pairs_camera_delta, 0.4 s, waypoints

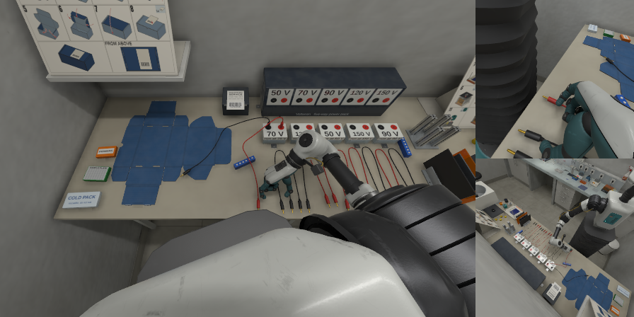R 132 133 702, 4 84 54, -100 8 -5, 43, tips 15 7 118, 15 86 119, 6 44 74, -10 40 66, -22 39 59. Base. Head -20 60. Camera 714, 0 -49 -87

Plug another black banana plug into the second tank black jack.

position x=+6 y=+32 z=+8 rotation rx=+0.0 ry=+0.2 rz=-0.6 grip=-1 thumb thumb_x=-1 thumb_y=+0 thumb_z=+0 index index_x=+0 index_y=+1 index_z=+0 middle middle_x=+0 middle_y=+0 middle_z=+0 ring ring_x=+0 ring_y=+0 ring_z=+0 little little_x=+0 little_y=+0 little_z=+0 | base forward=+0 left=+0 turn_left=+0.0
